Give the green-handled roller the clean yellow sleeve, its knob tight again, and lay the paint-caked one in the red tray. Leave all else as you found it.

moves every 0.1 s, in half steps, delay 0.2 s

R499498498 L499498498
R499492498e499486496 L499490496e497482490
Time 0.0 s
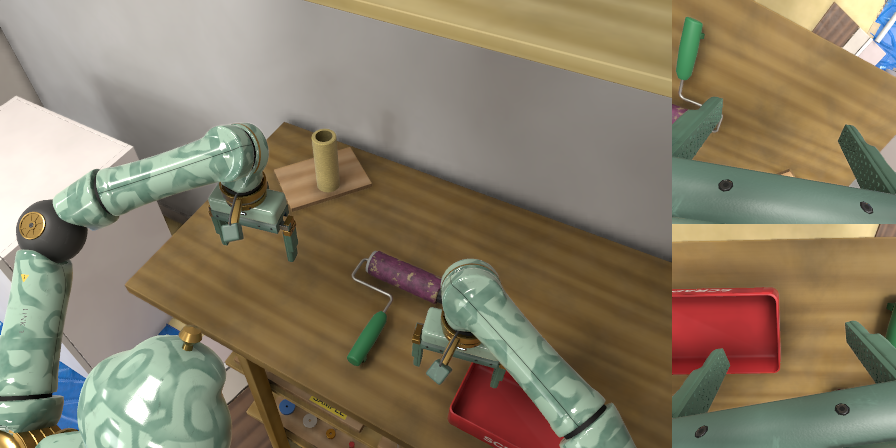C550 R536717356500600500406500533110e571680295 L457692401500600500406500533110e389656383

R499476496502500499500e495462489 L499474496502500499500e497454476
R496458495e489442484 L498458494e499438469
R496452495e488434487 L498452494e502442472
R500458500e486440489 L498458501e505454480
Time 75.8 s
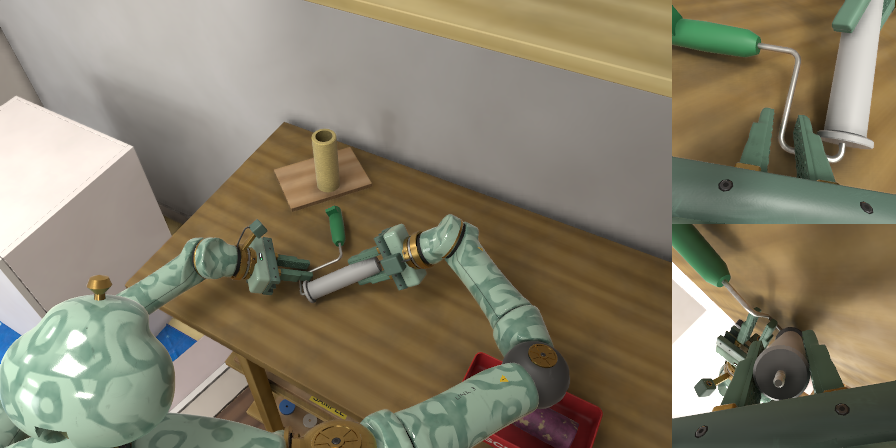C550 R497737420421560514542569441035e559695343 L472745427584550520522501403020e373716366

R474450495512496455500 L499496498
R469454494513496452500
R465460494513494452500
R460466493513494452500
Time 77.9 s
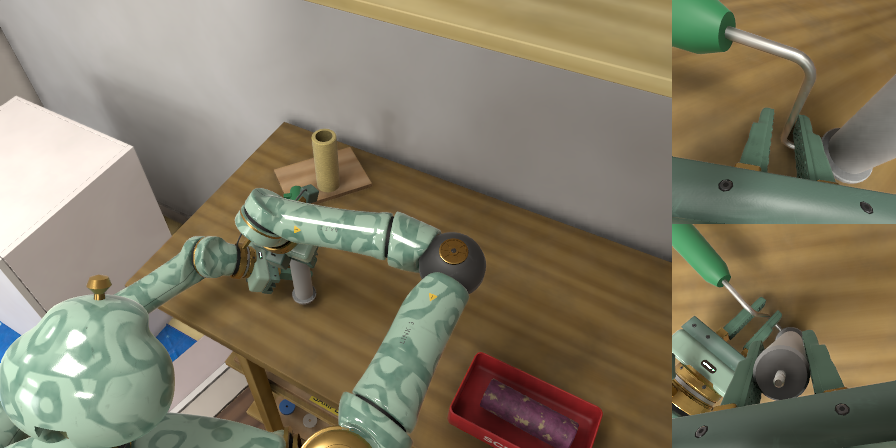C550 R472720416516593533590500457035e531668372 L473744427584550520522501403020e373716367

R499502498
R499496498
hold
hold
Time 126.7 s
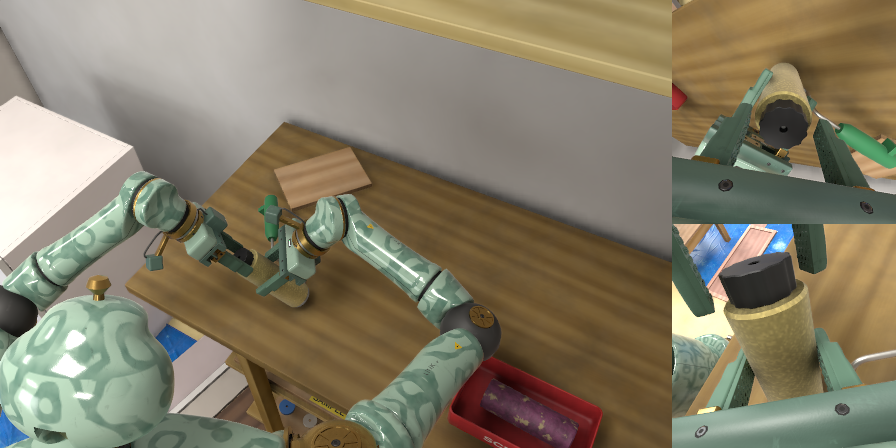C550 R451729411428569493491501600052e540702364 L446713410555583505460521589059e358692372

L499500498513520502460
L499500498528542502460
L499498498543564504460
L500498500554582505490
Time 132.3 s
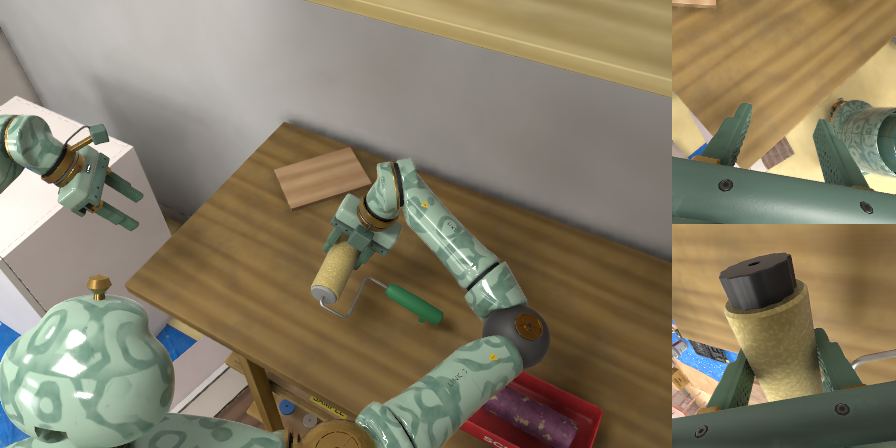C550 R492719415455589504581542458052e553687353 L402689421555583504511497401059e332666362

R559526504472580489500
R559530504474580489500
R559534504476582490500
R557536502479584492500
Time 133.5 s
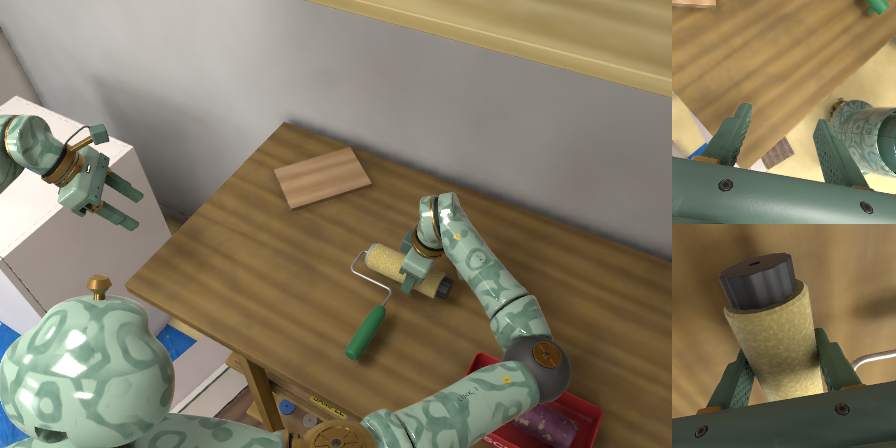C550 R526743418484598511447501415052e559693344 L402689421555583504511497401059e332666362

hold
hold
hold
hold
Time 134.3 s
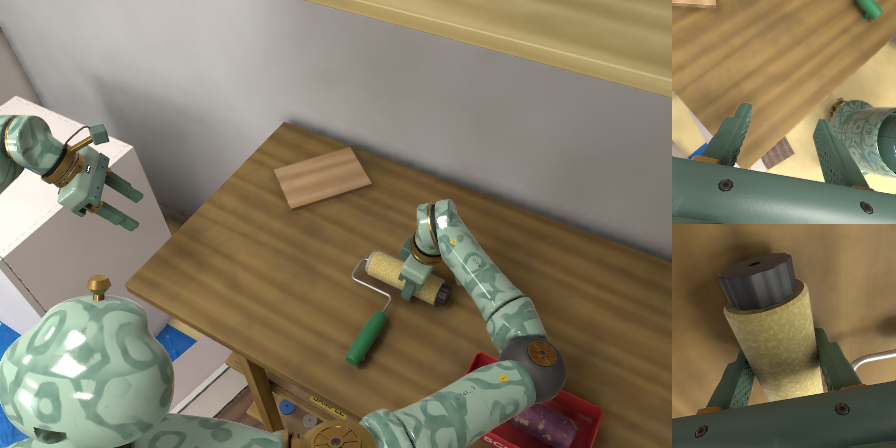C550 R526749418486599509447500415052e558695345 L402689421555583504511497401059e332666362

R499496498
hold
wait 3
R500498500500500500527
hold
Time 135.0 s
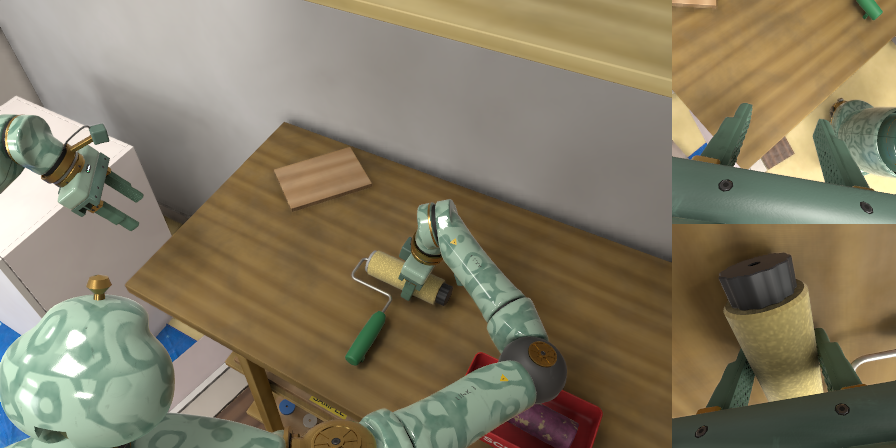C550 R526749418485598509447500415052e558695344 L402689421555583504511497401059e332666362

hold
R499500498
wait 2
R501496498
R501492498502500501500
R503476495503500503500
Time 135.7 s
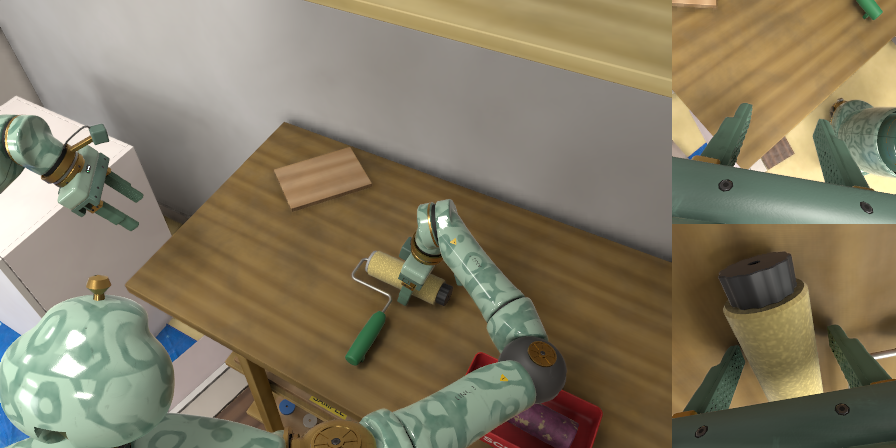C550 R526749418485598509447500415079e558695345 L402689421555583504511497401059e332666362

R507452490
R506432484
R498426471
R489430462
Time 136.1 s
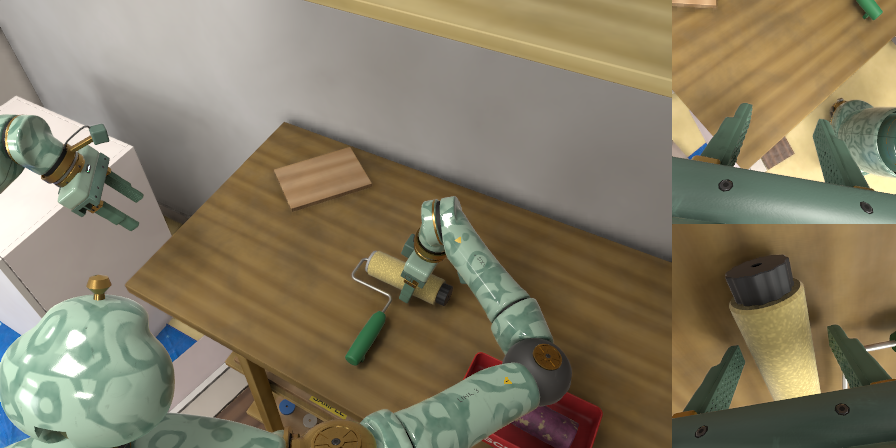C550 R527743417484598511447500415079e559693343 L402689421555583504511497401059e332666362

R481440456
R478454459
R483472470
R491484482
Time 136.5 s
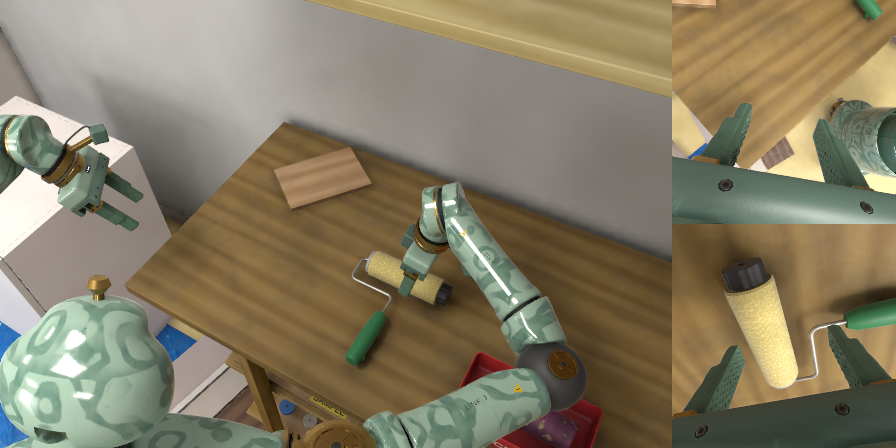C550 R524729410484598511447501415079e562688338 L402689421555583504511497401059e332666362

hold
hold
R499500498
hold
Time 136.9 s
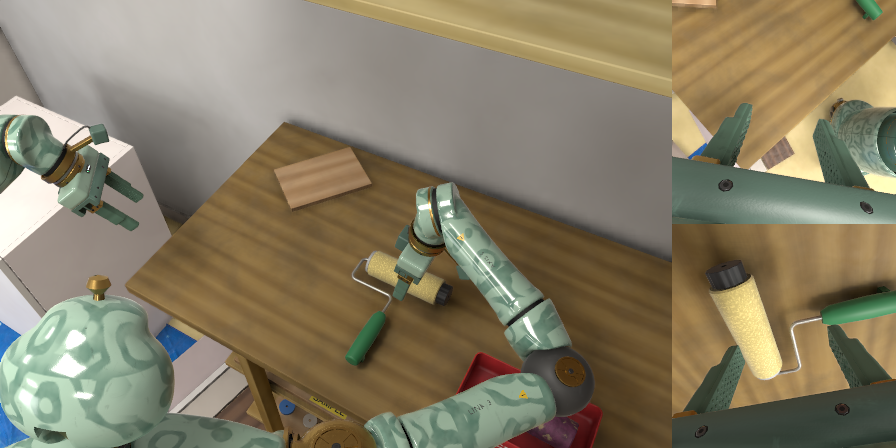C550 R522724405484598511447500415079e563686336 L402689421555583504511497401059e332666362

hold
hold
hold
hold
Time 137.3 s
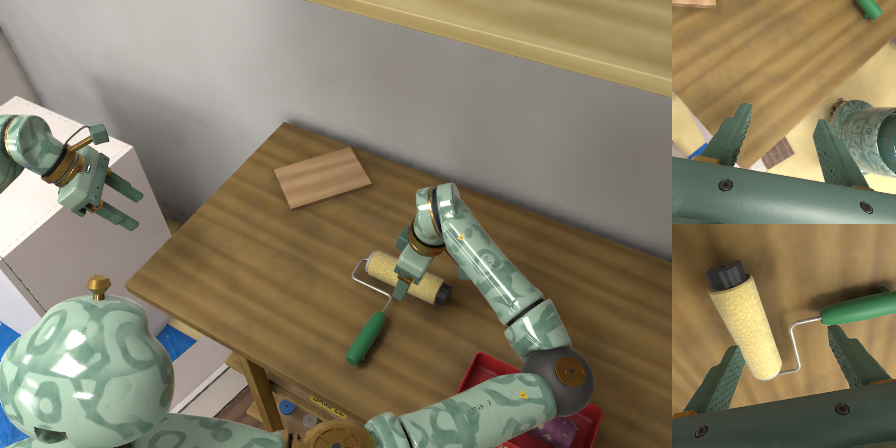C550 R522724405484598511447500415079e563686336 L402689421555583504511497401059e332666362

hold
hold
hold
hold
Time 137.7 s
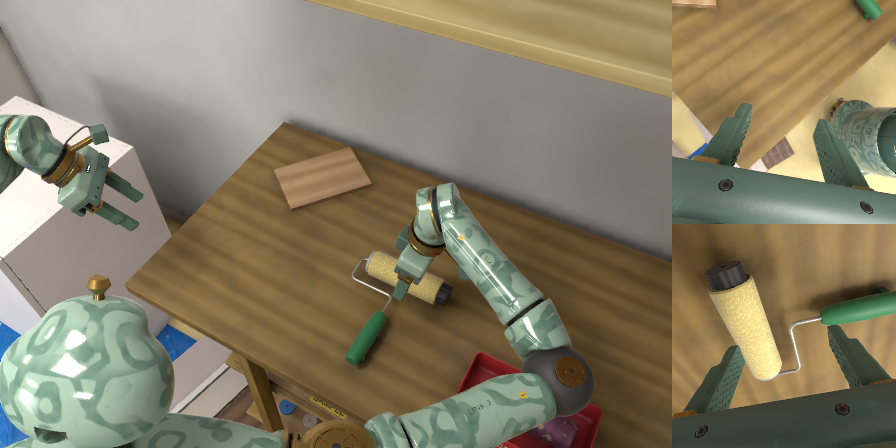C550 R522725405484598510447500415079e563686336 L402689421555583504511497401059e332666362

done
